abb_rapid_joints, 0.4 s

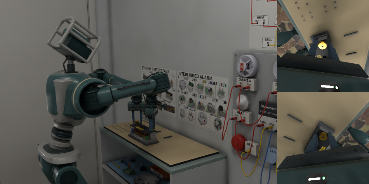R joints 102 24 -113 99 -81 71 -63, 448 -78 102, 0 0 -100, -72 -70 0, 34. L joints 93 29 -101 99 -89 81 128, 449 94 99, -1 1 -100, 85 -52 -2, 34. Torso joints 396. Base. Camera -473 -1561 646, 48 85 -19, 87 -50 -3
T_ROB_R: MoveAbsJ [102.1,24.3,-112.8,98.5,-81.1,71.2,-63.5], vmax, fine, tool0;
T_ROB_R: g_MoveTo 34.0;
T_ROB_L: MoveAbsJ [92.7,28.8,-101.3,99.0,-89.0,80.8,128.4], vmax, fine, tool0;
T_ROB_L: g_MoveTo 33.7;
Set_torso [395.8];
Set_base [0.0,0.0,0.0];

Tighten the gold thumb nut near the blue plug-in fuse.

T_ROB_R: MoveAbsJ [100.3,24.8,-110.3,98.4,-82.8,73.3,-101.2], vmax, fine, tool0;
T_ROB_L: MoveAbsJ [92.4,28.9,-100.9,99.0,-89.1,81.0,166.5], vmax, fine, tool0;
Set_base [-0.2,-0.1,0.0];
